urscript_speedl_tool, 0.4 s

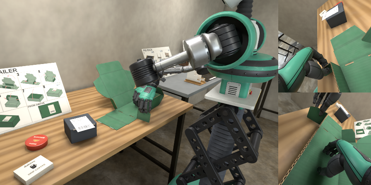R 54 510 1108, -1 100 0, -60 0 -80, 50, tips 15 14 125, 21 80 126, 4 80 125, -13 80 121, -28 82 110. L 47 461 919, -3 100 2, 48 0 88, 2, tips 16 -36 124, 21 -53 125, 7 -53 125, -13 -52 121, -28 -50 109. Base. Camera 1308, 2 36 93, 100 -6 0

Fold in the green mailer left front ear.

speedl(in_tool([0.000, 0.000, 0.000, 0.00, 0.00, 0.00]), a=5) # right
rq_move(124) # right
set_thumb([0.000, 0.000, 0.000]) # right
set_index([0.000, 0.000, 0.000]) # right
set_middle([0.000, 0.000, 0.000]) # right
set_ring([0.000, 0.000, 0.000]) # right
set_little([0.000, 0.000, 0.000]) # right
speedl(in_tool([-0.001, -0.002, 0.001, 0.00, 0.00, 0.00]), a=5) # left
rq_move(172) # left
set_thumb([-0.003, 0.037, 0.000]) # left
set_index([0.000, -0.040, 0.000]) # left
set_middle([-0.005, -0.036, 0.000]) # left
set_ring([0.001, -0.034, 0.000]) # left
set_little([0.000, -0.046, 0.000]) # left
set_base([0.000, 0.000, 0.000])
